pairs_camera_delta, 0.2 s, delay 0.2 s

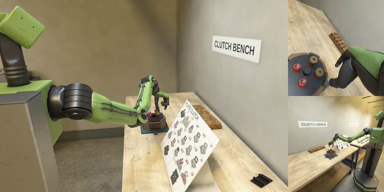R 115 82 1320, 8 96 27, 81 -22 54, 24, tips 15 19 124, 15 74 125, 6 43 74, -10 41 66. Base. Camera 646, -5 -95 -32

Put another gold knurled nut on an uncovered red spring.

position x=+71 y=+15 z=-53 rotation rx=-7.8 ry=+4.6 rz=-2.8 grip=+1 thumb thumb_x=+0 thumb_y=+0 thumb_z=+0 index index_x=+0 index_y=+0 index_z=+0 middle middle_x=+0 middle_y=+0 middle_z=+0 ring ring_x=+0 ring_y=+0 ring_z=+0 | base forward=+0 left=+0 turn_left=+0.0
